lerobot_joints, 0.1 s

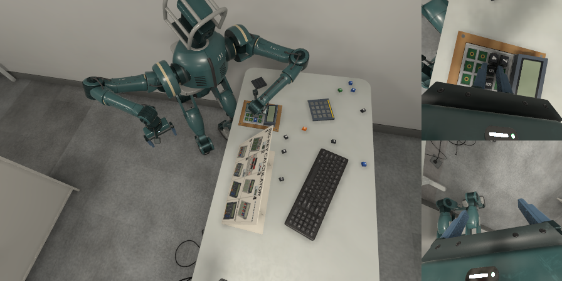R joints 25 113 -14 133 -66 85 -146, 277 -365 186, 0 0 -100, 0 -100 0, 110. L joints 92 31 -110 113 103 -98 37, 306 171 31, -38 36 -85, 69 72 0, 21. Torso joints 262. Base. Camera 895 -316 1134, -45 13 -88, 49 87 -12
{"right_j1.pos": 25.5, "right_j2.pos": 112.9, "right_j3.pos": -14.0, "right_j4.pos": 132.7, "right_j5.pos": -66.1, "right_j6.pos": 85.3, "right_j7.pos": -146.1, "right_grip.pos": 100, "left_j1.pos": 92.2, "left_j2.pos": 31.5, "left_j3.pos": -109.5, "left_j4.pos": 112.8, "left_j5.pos": 103.4, "left_j6.pos": -97.7, "left_j7.pos": 36.6, "left_grip.pos": 19, "t1.pos": 261.8, "forward.pos": 0.0, "left.pos": 0.0, "turn_left.pos": 0.0}

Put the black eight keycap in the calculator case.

{"right_j1.pos": 25.5, "right_j2.pos": 112.9, "right_j3.pos": -14.1, "right_j4.pos": 132.7, "right_j5.pos": -66.1, "right_j6.pos": 85.3, "right_j7.pos": -146.2, "right_grip.pos": 100, "left_j1.pos": 92.8, "left_j2.pos": 31.7, "left_j3.pos": -109.1, "left_j4.pos": 113.2, "left_j5.pos": 104.0, "left_j6.pos": -98.2, "left_j7.pos": 36.7, "left_grip.pos": 28, "t1.pos": 261.8, "forward.pos": 0.0, "left.pos": 0.0, "turn_left.pos": 0.0}
